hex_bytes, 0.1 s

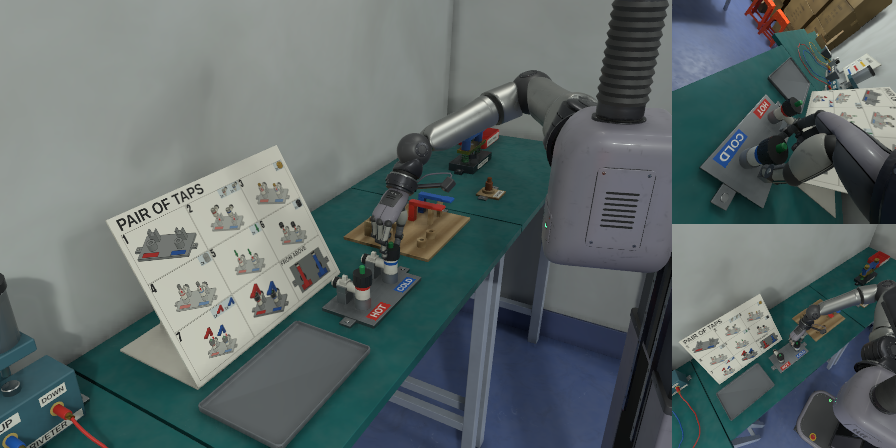R 95 555 1037, -1 100 -1, -62 -1 -78, 26, tips 11 12 105, 15 64 106, 6 37 58, -8 36 51. Base. Camera 639, -1 43 90, 100 3 0

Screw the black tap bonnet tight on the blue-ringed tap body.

800800800800800800CA67D882B8018317DB801800800800800800800800800800
